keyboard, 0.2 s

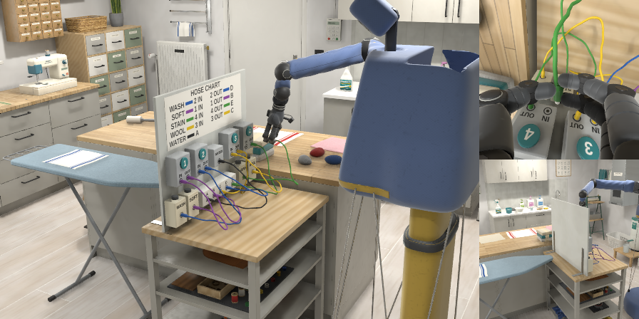R 136 840 2781, -18 95 24, -44 14 -89, 4, tips 0 -16 159, 15 8 162, -15 13 161. Base. Camera 1134, -1 32 95, 100 2 0

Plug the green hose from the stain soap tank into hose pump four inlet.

> a24 f18 w31 i1 e3 l4 x4
